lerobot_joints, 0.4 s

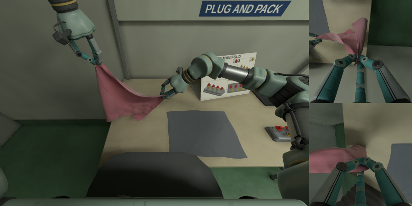R joints 86 40 -84 105 -102 66 -14, 524 -47 202, 14 60 -79, -48 -65 -59, 0, tips 0 -6 148, 6 3 149, -9 5 149. L joints 125 41 -98 93 -107 122 133, 494 223 405, 10 -4 -99, -52 85 -9, 0, tips 0 3 148, 8 -7 148, -7 -4 148. Torso joints 390. Base. Head 0 48. Camera 105 0 603, 67 0 -75, 0 -100 0
{"right_j1.pos": 85.6, "right_j2.pos": 39.7, "right_j3.pos": -84.4, "right_j4.pos": 104.6, "right_j5.pos": -101.5, "right_j6.pos": 65.9, "right_j7.pos": -14.4, "right_grip.pos": 0, "right_thumb_x.pos": 0.0, "right_thumb_y.pos": -5.7, "right_thumb_z.pos": 148.1, "right_index_x.pos": 5.8, "right_index_y.pos": 2.7, "right_index_z.pos": 149.2, "right_middle_x.pos": -8.6, "right_middle_y.pos": 5.0, "right_middle_z.pos": 149.3, "left_j1.pos": 125.5, "left_j2.pos": 40.6, "left_j3.pos": -98.1, "left_j4.pos": 92.6, "left_j5.pos": -107.4, "left_j6.pos": 121.7, "left_j7.pos": 132.9, "left_grip.pos": 0, "left_thumb_x.pos": 0.0, "left_thumb_y.pos": 3.3, "left_thumb_z.pos": 148.1, "left_index_x.pos": 8.1, "left_index_y.pos": -6.8, "left_index_z.pos": 148.5, "left_middle_x.pos": -6.8, "left_middle_y.pos": -4.3, "left_middle_z.pos": 148.3, "t1.pos": 389.8, "forward.pos": 0.0, "left.pos": 0.0, "turn_left.pos": 0.0, "pan.pos": 0.0, "tilt.pos": 48.0}

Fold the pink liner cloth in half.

{"right_j1.pos": 98.9, "right_j2.pos": 40.8, "right_j3.pos": -87.1, "right_j4.pos": 112.1, "right_j5.pos": -100.7, "right_j6.pos": 81.7, "right_j7.pos": -13.0, "right_grip.pos": 11, "right_thumb_x.pos": 0.0, "right_thumb_y.pos": 11.4, "right_thumb_z.pos": 138.1, "right_index_x.pos": -17.1, "right_index_y.pos": -10.3, "right_index_z.pos": 133.3, "right_middle_x.pos": 14.9, "right_middle_y.pos": -8.8, "right_middle_z.pos": 133.6, "left_j1.pos": 125.9, "left_j2.pos": 46.7, "left_j3.pos": -98.3, "left_j4.pos": 103.0, "left_j5.pos": -105.5, "left_j6.pos": 121.1, "left_j7.pos": 122.5, "left_grip.pos": 9, "left_thumb_x.pos": 0.0, "left_thumb_y.pos": -13.6, "left_thumb_z.pos": 138.0, "left_index_x.pos": -12.2, "left_index_y.pos": 7.4, "left_index_z.pos": 134.7, "left_middle_x.pos": 13.5, "left_middle_y.pos": 7.7, "left_middle_z.pos": 134.2, "t1.pos": 389.8, "forward.pos": 0.0, "left.pos": 0.0, "turn_left.pos": 0.0, "pan.pos": 0.0, "tilt.pos": 48.0}
